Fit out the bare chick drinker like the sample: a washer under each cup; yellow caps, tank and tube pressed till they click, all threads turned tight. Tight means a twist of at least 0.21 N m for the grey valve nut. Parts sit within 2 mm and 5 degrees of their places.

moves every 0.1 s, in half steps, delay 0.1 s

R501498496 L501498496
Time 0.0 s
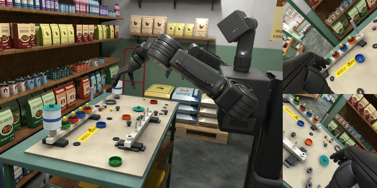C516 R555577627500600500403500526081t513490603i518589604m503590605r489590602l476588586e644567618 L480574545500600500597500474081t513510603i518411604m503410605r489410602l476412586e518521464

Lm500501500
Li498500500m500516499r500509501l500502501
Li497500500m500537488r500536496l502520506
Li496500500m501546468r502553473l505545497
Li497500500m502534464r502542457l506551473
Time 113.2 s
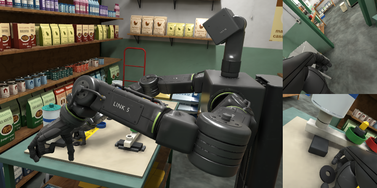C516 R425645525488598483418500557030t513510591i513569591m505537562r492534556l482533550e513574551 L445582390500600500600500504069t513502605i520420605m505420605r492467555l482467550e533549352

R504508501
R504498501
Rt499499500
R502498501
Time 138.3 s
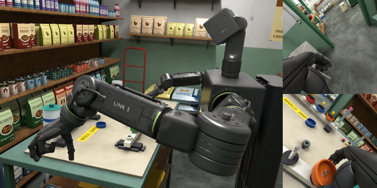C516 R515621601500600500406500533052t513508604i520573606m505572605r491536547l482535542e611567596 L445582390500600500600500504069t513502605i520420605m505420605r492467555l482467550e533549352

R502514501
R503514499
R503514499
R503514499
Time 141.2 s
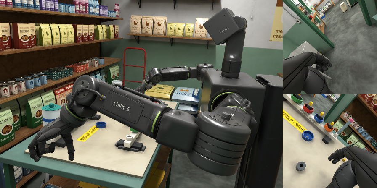C516 R492613595501600500405501532073t513496604i520582606m505582605r491534555l482533550e588561601 L445582390500600500600500504069t513502605i520420605m505420605r492467555l482467550e533549352

R365526456501492503500
R365526456501492503500
R364526458501490503500
R364528458499490502500
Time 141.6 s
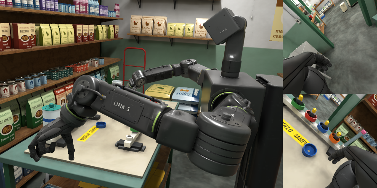C516 R469618588501600500404501528073t513496604i520582606m505582605r491534555l482533550e564557598 L445582390500600500600500504069t513502605i520420605m505420605r492467555l482467550e533549352

R374534460499490502500e366504446
R387544465499490502500e379514442
R416552474501490503500
R448556484501492503500
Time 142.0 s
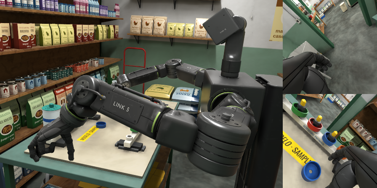C516 R450624582501600500403501522073t513496604i520582606m505582605r491534555l482533550e544558590 L445582390500600500600500504069t513502605i520420605m505420605r492467555l482467550e533548352

R475544492501494503500
hold
hold
hold
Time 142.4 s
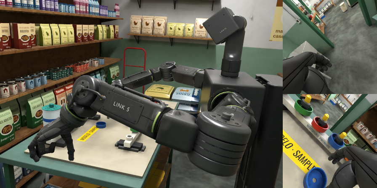C516 R447630581500600500402500520073t513496604i520582606m505582605r491534555l482533550e540561587 L445582390500600500600500504069t513502605i520420605m505420605r492467555l482467550e534548352

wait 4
R504498501
hold
hold
hold
R504518501
R504538501
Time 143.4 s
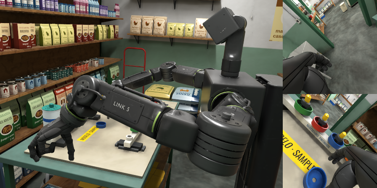C516 R447630581500600500402500520073t513496604i520582606m505582605r491534555l482533550e540561587 L445582390500600500600500504069t513502605i520420605m505420605r492467555l482467550e533548352

R504554501
R502556501
R502546501
R502534501
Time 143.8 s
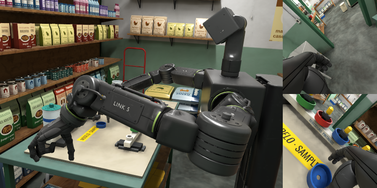C516 R447638581500600500402500520073t513496604i520582606m505582605r491534555l482533550e539565586 L445582390500600500600500504069t513502605i520420605m505420605r492467555l482467550e533548352

R504518501
hold
hold
hold
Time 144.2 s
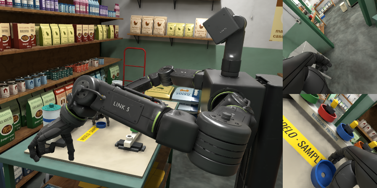C516 R447641582500600500402500520073t513496604i520582606m505582605r491534555l482533550e538567586 L445582390500600500600500504069t513502605i520420605m505420605r492467555l482467550e533548352

Rt500503500i500498500m500497500
Rt500505500i500496500m500495500
R503498499500502500500t500505500i500496500m500495500
Rt499505500i500496500m500495500
Rt499505500i500496500m500495500
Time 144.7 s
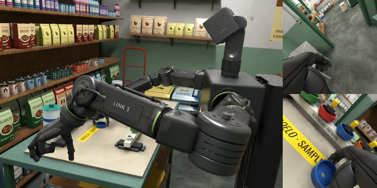C516 R447641582500600500402500520063t513502604i520578606m505577605r491534555l482533550e538567586 L445582390500600500600500504069t513502605i520420605m505420605r492467555l482467550e533548352

Rt500505500i500496500m500495500
R502498501500502500500t500505500i500496500m500495500
Rt500505500i500496500m500495500
Rt500499500i500496500m500500499
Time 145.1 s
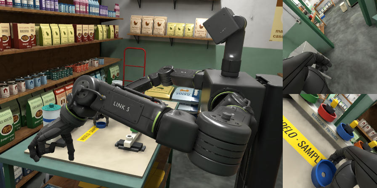C516 R447641581500600500402500521054t513506604i520573606m505572605r491534555l482533550e538567585 L445582390500600500600500504069t513502605i520420605m505420605r492467555l482467550e533548352

R503496499t500504500i499500500m500499500
R503488499t501509500i500499500m500497500r500500499l500500498
R504474500t501515499i500496500m500494499r500500497l501500498e501482503
R519458501500498500500t501512499
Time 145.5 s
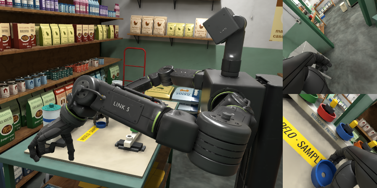C516 R447640581500600500402500522053t513507605i520573606m505572605r491534554l482533549e539566586 L445582390500600500600500504069t513502605i520420605m505420605r492467555l482467550e533548352

R538446502500496500500t500512499i499493500m500492499r500500498l501501498
R568440501500492500500r500500498
R594440502500488500500r500500498l500500498
R611442500500486500500r500500498l500500498
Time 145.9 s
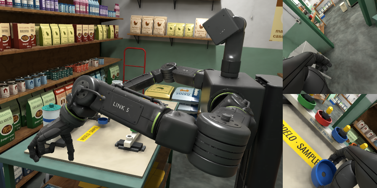C516 R453632582500600501402500519052t513508604i520573606m505571605r491534552l482533547e548561592 L445582390500600500600500504069t513502605i520420605m505420605r492467555l482467550e533549352

R618444500500486500500
R620446499498486499500r500501498l500501498
R620446499498486499500
R620448499498486499500
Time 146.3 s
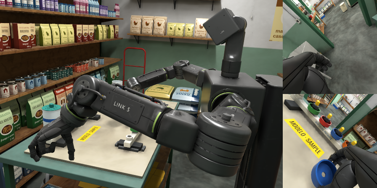C516 R471623582499600501401499512052t513508604i520573606m505571605r492534549l482534545e568559599 L445582390500600500600500504069t513502605i520420605m505420605r492467555l482467550e533549352

R622446500499486497500r500501498l500501499
R621446502499486497500
R620448501499486497500
R616458500500486500500
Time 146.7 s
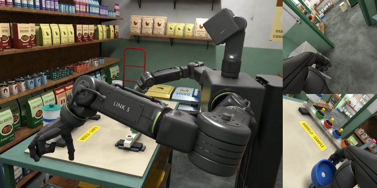C516 R490615582499600500400499504052t513508604i520573606m505571605r492536547l482535543e589561601 L445582390500600500600500504069t513502605i520420605m505420605r492467555l482467550e533549352

R608476499500486500500e610532481
R582502499
R554522499499492497500
R528526500
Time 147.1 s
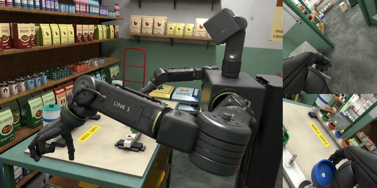C516 R506611582499600500400499498052t513508604i520573606m505571605r492536547l482535543e604566598 L446582390500600500600500504069t513502605i520420605m505420605r492467555l482467550e533549352

hold
hold
hold
hold
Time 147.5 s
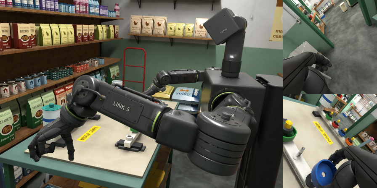C516 R508614582500600500400500496052t513508604i520573606m505571605r492536547l482535543e605566598 L445582390500600500600500504069t513502605i520420605m505420605r492467555l482467550e533549352

hold
R502502501
R502506501
R502510501
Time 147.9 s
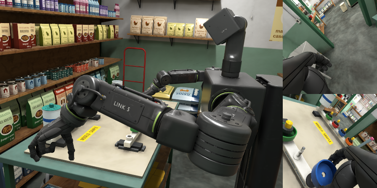C516 R508614582500600500400500496052t513508604i520573606m505571605r492536547l482535543e605566598 L445582390500600500600500504069t513502605i520420605m505420605r492467555l482467550e533549352

R502512501
R502512501
R503514499
R504514500
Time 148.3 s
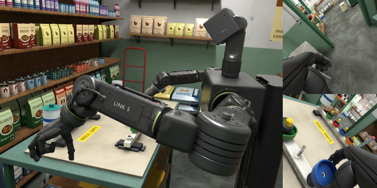C516 R508616582500600500400500496052t513508604i520573606m505571605r492536547l482535543e605566598 L445582390500600500600500504069t513502605i520420605m505420605r492467555l482467550e533549352

R503514499
R502514501
R502514501
R502514501
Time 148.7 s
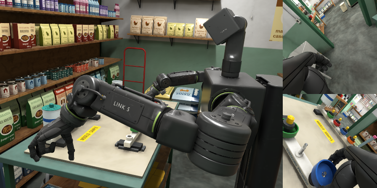C516 R508619582500600500400500496052t513508604i520573606m505571605r492536547l482535543e605566598 L445582390500600500600500504069t513502605i520420605m505420605r492467555l482467550e533549352

R503514499
R503514499
R503514499
R503514499
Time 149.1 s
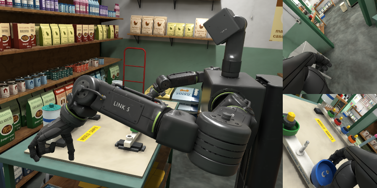C516 R509622582500600500400500496052t513508604i520573606m505571605r492536547l482535543e604566598 L445582390500600500600500504069t513502605i520420605m505420605r492467555l482467550e533549352

R503514499
R503514499
R502514501
R502514501
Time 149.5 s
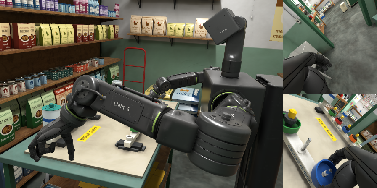C516 R509624582500600500400500496052t513508604i520573606m505571605r492536547l482535543e604565598 L445582390500600500600500504069t513502605i520420605m505420605r492467555l482467550e533549352

R502514501
R503514499
R503510499
hold
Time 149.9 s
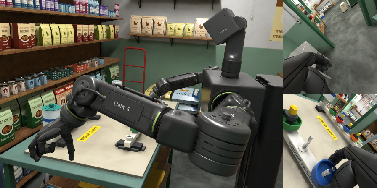C516 R509626582500600500400500496052t513508604i520573606m505571605r492536547l482535543e603565598 L445582390500600500600500504069t513502605i520420605m505420605r492467555l482467550e533549352

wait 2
Rt500506500i500497500m500496500
Rt501500500i500499500m500499500
R502500501t500499500i500501500m500501500
Rt500499500i500502500m500502500
R502492501t500498500i500502500m500502500
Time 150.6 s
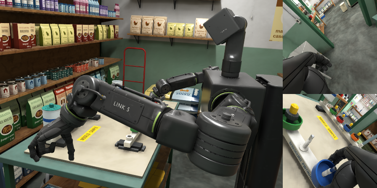C516 R509627582500600500400500496055t513506604i520574606m505573605r492536547l482535543e603565598 L445582390500600500600500504069t513502605i520420605m505420605r492467555l482467550e533549352

R502482501t500497500i500503500m500503500
R501464498t500493500i500506500m500506500r500500502l500500501
R502450501i500504500r500499503l501498504
R505434508500502500500r500498504l500499503
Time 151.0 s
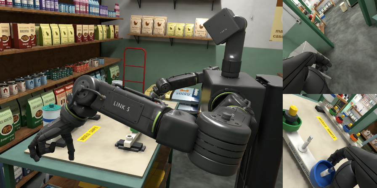C516 R509624582500600500400500496065t513501605i520579606m505578605r492535548l481535544e604565598 L445582390500600500600500504069t513502605i520420605m505420605r492467555l482467550e533549352

R514428525r500499505l501498503
R526438559m500501500l501499503e535514488
R537458592500502500500r500501503e543520484
R547484617500504500500r500500502e543522482
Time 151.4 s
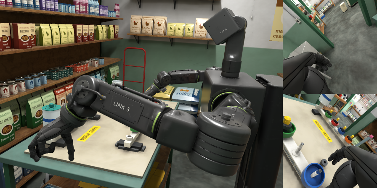C516 R511613587500600500400500497069t513499604i520580606m505580605r492534554l482533548e609567596 L445582390500600500600500504069t513502605i520420605m505420605r492467555l482467550e533548352

R552506627l500500501
R552518632500504500500
R552524632
R553524630502504501500e508512495
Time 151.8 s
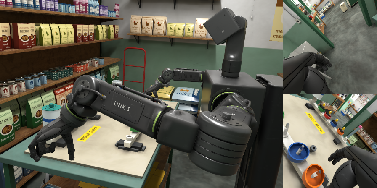C516 R518614608500600499400500499069t513498604i520580606m505580605r492534555l482533550e614569594 L445582390500600500600500504069t513502605i520420605m505420605r492467555l482467550e533548352

R553526630502504501500
R548534619
R543544605
R531552574503502499500
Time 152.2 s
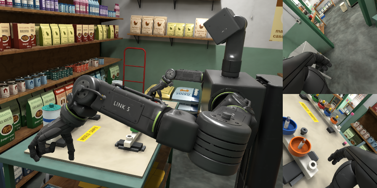C516 R526619628500600499400500501069t513498604i520580606m505580605r492534555l482533550e613570594 L445582390500600500600500504069t513502605i520420605m505420605r492467555l482467550e533548352

R519552546503502499500
R511538521
hold
hold
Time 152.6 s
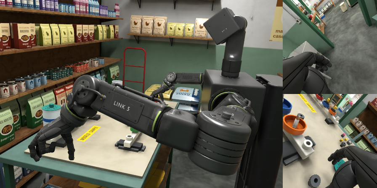C516 R529626636500600500400500501069t513498604i520580606m505580605r492534555l482533550e611570595 L445582390500600500600500504069t513502605i520420605m505420605r492467555l482467550e533548352

hold
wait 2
R501498498
R500498496
hold
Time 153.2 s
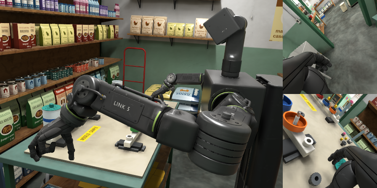C516 R529627636500600500400500502069t513498604i520580606m505580605r492534555l482533550e611570595 L445582390500600500600500504069t513502605i520420605m505420605r492467555l482467550e533548352

hold
R501498498
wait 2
R503518499t500506500i500496500m500495500
R503536499t500512500i500490500m500489500
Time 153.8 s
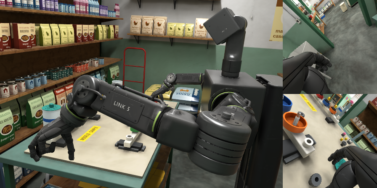C516 R529627636500600500400500502066t513500604i520579606m505579605r492534555l482533550e611570595 L445582390500600500600500504069t513502605i520420605m505420605r492467555l482467550e533548352

R503552499t500511500i500489500m500489500
R503554499t500504500i500499500m500499500
R501546498t500508499i500497499m500497499r500500498l500501499
R503532499t500499500i500500499m500499500r500500501l500500501
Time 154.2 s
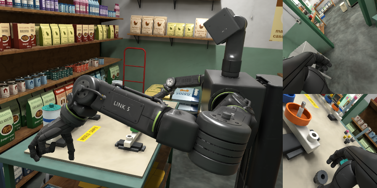C516 R529636636500600500400500502048t513510604i520571605m505571605r492534555l482533550e609570596 L445582390500600500600500504069t513502605i520420605m505420605r492467555l482467550e533548352

R503518499t500503500i500497500m500496500r499500500l501500500
Rt500499500m500499500r500500501l500500501
Rm500499500
Rt500499500
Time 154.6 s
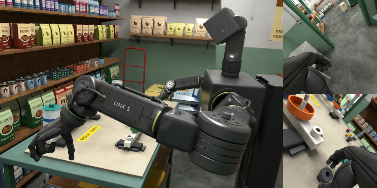C516 R529638636500600500400500502044t513511604i520568605m505568605r492534555l482533550e609570596 L445582390500600500600500504069t513502605i520420605m505420605r492467555l482467550e533548352

R501498498
hold
Rt500505500i500495500m500495500
R501498498500502500500
Ri500495500m500495500
Rt500504500i500495500m500495500
Rt500504500i500494500m500495500
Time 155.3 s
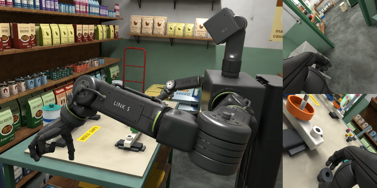C516 R529638636500600500400500502034t513516604i520562606m505562605r492534555l482533550e609570596 L445582390500600500600500504069t513502605i520420605m505420605r492467555l482467550e533548352

R503498499500502500500t500504500i500494500m500495500
Rt500504500i500494500m500495500e500508500
Rt500504500i500494500m500495500
Rt500499500i500494500m500495500
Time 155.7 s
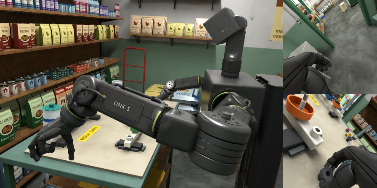C516 R529638636500600500400500503023t513520605i520555606m505556605r492534555l482533550e609571596 L445582390500600500600500504069t513502605i520420605m505420605r492467555l482467550e533548352

R503500499500502500500t500504499i499498499m500499499l500500499
R501494498t501510498i499498499m500498499r500500498l500500498
R501482498t501515496i499497498m500497498l501500498
R501468498499504502500t501513497i499495498m500495498r500500497l501500498
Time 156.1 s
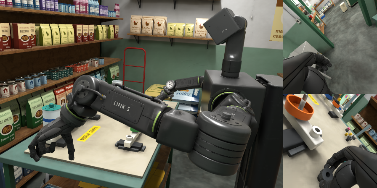C516 R529638636500600500400500504021t513520604i520554606m505555605r492534554l482533549e609571596 L445582390500600500600500504069t513502605i520420605m505420605r492467555l482467550e533548352

R503456499500510500500i499493498m500493497l501500498
R504448500500518500500r500500498
R503440499500524500500r500500498l500500498
R503442499502524501500
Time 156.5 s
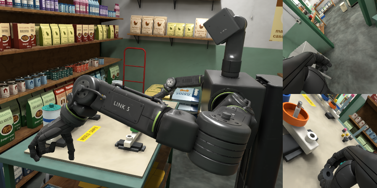C516 R529631636500600500401500510020t513521604i520554605m506555605r492534552l483533547e612570595 L445582390500600500600500504069t513502605i520420605m505420605r492467555l482467550e533548352

R503450499502522501500m499494498r500500498l500500498
R502464501
R500480500500508500500r500500498l500501498
hold
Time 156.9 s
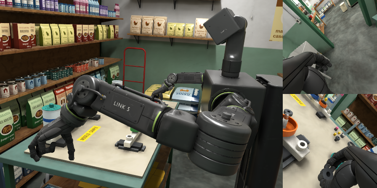C516 R529624636500600500402500521020t513521604i520554605m505555605r492534550l482533545e615569594 L445582390500600500600500504069t513502605i520420605m505420605r492467555l482467550e533548352

hold
R503498499r500501499l500501499
hold
hold
B499496502
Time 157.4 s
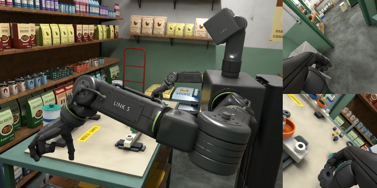C516 R529623636500600500402500522020t513521604i520554605m505555605r492534548l482535543e615569594 L445582390500600500600500504069t513502605i520420605m505420605r492467555l482467550e533548352

Rr499501499 B497490504
B494481508
B492473511
B489466514
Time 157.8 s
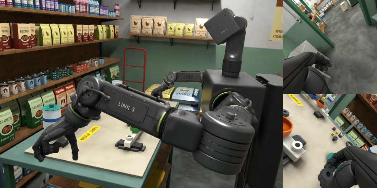C516 R529623640500600501402500520020t513521604i520554605m505555605r491535547l482535543e616569601 L450582393500600501600500506069t513502605i520420605m505420605r492467555l482467550e539549357

B487459517
B486453520
B485447522
B483442524
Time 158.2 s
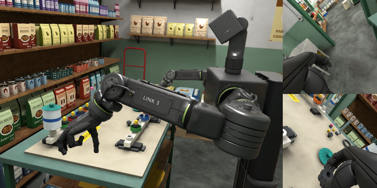C516 R528623654500600500401500514020t513521604i520553605m505555605r491535547l482535543e617569619 L463582403500600501599500512069t513502605i520420605m505420605r492467555l482467550e553548372

B481437526
B481434528
B480431529
B479429530
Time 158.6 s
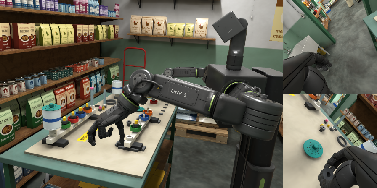C516 R526623674500600500400500507020t513521604i520553605m505555605r491535547l482535543e617569646 L481582419500600500598500519069t513502605i520420605m505420605r492467555l482467550e573548394

B479428530
B479428530
B480429529
B480430529
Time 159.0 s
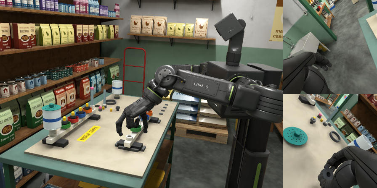C516 R521623696500600500400500498020t513521604i520553605m505555605r491535547l482535543e614569676 L498582438500600500596500528069t513502605i520420605m505420605r492467555l482467550e592548421

B481433528
B481437527
B483442524
B484446522
